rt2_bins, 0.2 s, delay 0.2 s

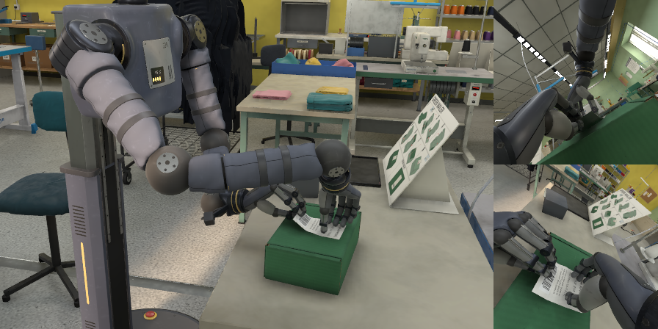R 587 -69 96, -8 2 -100, 14 99 0, 30, tips 15 24 124, 21 69 126, 4 69 125, -13 70 122, -27 72 109. L 517 -70 110, 93 0 -38, -38 0 -93, 0, tips 16 -39 124, 21 -50 126, 4 -51 125, -13 -47 122, -28 -49 110. Base. Camera 769 -1063 591, -34 88 -34, 93 37 2

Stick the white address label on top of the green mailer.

0 128 128 128 128 128 128 176 128 128 128 128 128 128 128 129 128 128 128 128 128 128 128 128 128 128 128 128 128 237 128 132 128 128 124 128 128 123 128 128 123 128 128 124 128 128 128 128
